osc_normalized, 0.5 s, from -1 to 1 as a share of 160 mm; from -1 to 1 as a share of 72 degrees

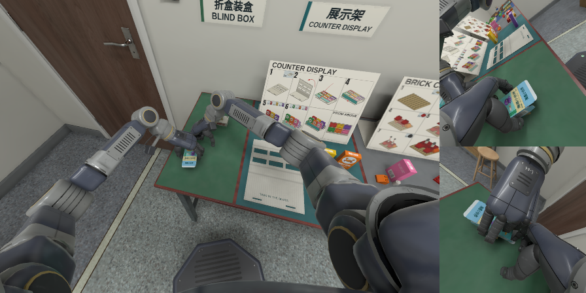R 560 -14 21, -16 -12 -98, 28 94 -17, 44, tips 15 6 124, 15 87 125, 6 44 74, -10 41 66, -21 39 60. L 501 49 28, 0 -2 -100, 16 99 -2, 57, tips 15 -11 124, 24 -83 125, 7 -83 125, -10 -40 66, -22 -39 59. Base. Camera 107 -12 614, 58 -10 -81, -16 -99 0

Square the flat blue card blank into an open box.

[0.000, 0.000, 0.000, 0.000, 0.000, 0.000, 0.07, 0.000, 0.000, 0.000, 0.006, 0.005, -0.001, 0.000, 0.000, 0.000, 0.000, 0.000, 0.000, 0.000, 0.000, 0.000, 0.001, -0.007, 0.002, 0.000, 0.001, 0.007, 0.23, 0.007, -0.112, -0.015, -0.006, 0.057, -0.006, -0.006, 0.055, -0.012, 0.000, 0.000, -0.018, 0.005, -0.001, -0.016, 0.000, 0.000, 0.000]
